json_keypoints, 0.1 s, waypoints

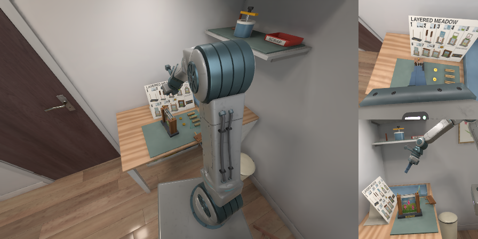R 631 123 362, 52 27 -81, 47 -88 1, 0. Camera 1 139 810, 66 -9 -74, -14 -99 0
{"arm": {"points": [568.7, 90.8, 460.0, 626.0, 131.4, 362.2, 635.3, 113.7, 362.4]}}

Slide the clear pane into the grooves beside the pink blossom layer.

{"arm": {"points": [573.8, 22.0, 447.5, 620.6, 75.8, 350.4, 633.9, 60.2, 350.4]}}
